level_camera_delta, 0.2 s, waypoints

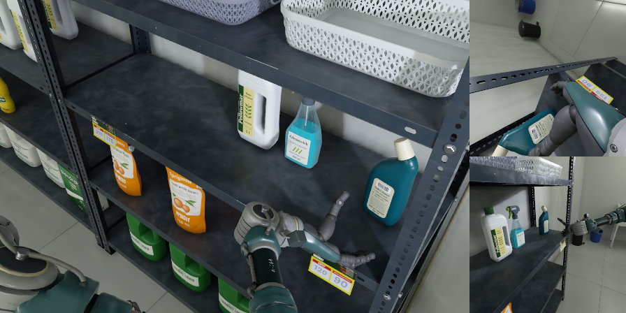R 254 704 584, 84 -13 52, 41 79 -46, 96, tips 15 -24 117, 21 117 117, 4 118 119, -13 119 115, -28 115 94. Camera 806, 0 66 75, 100 0 0

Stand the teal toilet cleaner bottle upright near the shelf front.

R503501513484496490500t500500500i500500500m500499500r500500500l500500500
